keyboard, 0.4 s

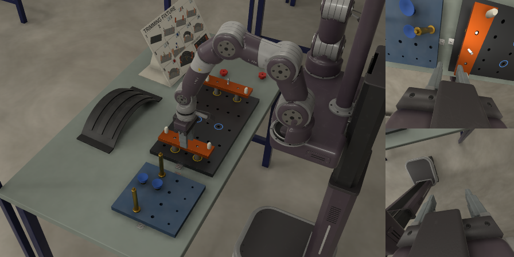R 584 1019 1581, 0 100 1, 46 -1 89, 74. L -23 1156 1138, 1 100 0, 45 -1 89, 35. Base. Camera 1320, 0 69 72, 100 0 0

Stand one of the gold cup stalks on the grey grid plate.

L> a74 r9 s33 z3
